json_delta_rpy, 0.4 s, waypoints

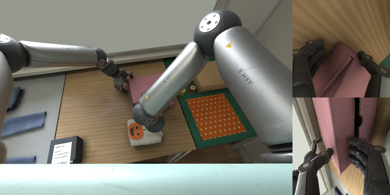R 482 11 106, 75 17 -64, -63 -14 -77, 33, tips 0 -26 145, 23 24 147, 0 24 147, -23 24 146. L 654 120 41, 29 -26 -92, 69 -61 39, 75, tips 0 47 145, 23 -45 147, 0 -45 147, -23 -45 147. Base. Head 0 57. Camera 125 1 703, 54 0 -84, 0 -100 0

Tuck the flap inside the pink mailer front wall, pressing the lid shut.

{"right": {"position": {"x": 1.7, "y": -0.2, "z": -1.9}, "rotation": {"roll": -0.2, "pitch": 0.6, "yaw": -0.4}, "grip": 0.24, "thumb": {"thumb_x": 0.0, "thumb_y": 2.1, "thumb_z": 0.0}, "index": {"index_x": 0.0, "index_y": 0.1, "index_z": 0.5}, "middle": {"middle_x": 0.0, "middle_y": -0.1, "middle_z": -1.0}, "ring": {"ring_x": 0.0, "ring_y": -1.9, "ring_z": -0.3}}, "left": {"position": {"x": -1.7, "y": -1.2, "z": -0.7}, "rotation": {"roll": 0.1, "pitch": -0.1, "yaw": -0.5}, "grip": 0.57, "thumb": {"thumb_x": 0.0, "thumb_y": -2.6, "thumb_z": -0.3}, "index": {"index_x": 0.0, "index_y": -0.4, "index_z": 0.0}, "middle": {"middle_x": 0.0, "middle_y": -0.4, "middle_z": 0.0}, "ring": {"ring_x": 0.0, "ring_y": -0.4, "ring_z": 0.0}}, "base": {"forward": -0.1, "left": -0.2, "turn_left": 0.0}}
